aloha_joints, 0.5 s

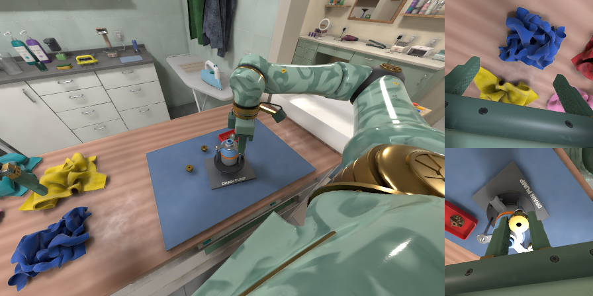R joints 102 76 -89 133 -123 115 155, 351 -312 182, 0 0 -100, -69 73 0, 27. L joints 108 41 -95 91 134 -112 86, 525 222 206, 0 0 -100, 0 100 0, 110. Torso joints 329. Base. Head -40 46. Camera 131 -51 517, 54 -44 -72, -64 -77 0
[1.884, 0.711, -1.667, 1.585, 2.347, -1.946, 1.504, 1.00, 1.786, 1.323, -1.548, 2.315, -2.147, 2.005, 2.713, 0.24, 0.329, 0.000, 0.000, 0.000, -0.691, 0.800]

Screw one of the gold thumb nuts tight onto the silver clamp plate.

[1.884, 0.711, -1.667, 1.584, 2.347, -1.946, 1.504, 1.00, 1.782, 1.322, -1.544, 2.314, -2.148, 2.008, 2.742, 0.38, 0.329, 0.000, 0.000, 0.000, -0.691, 0.800]
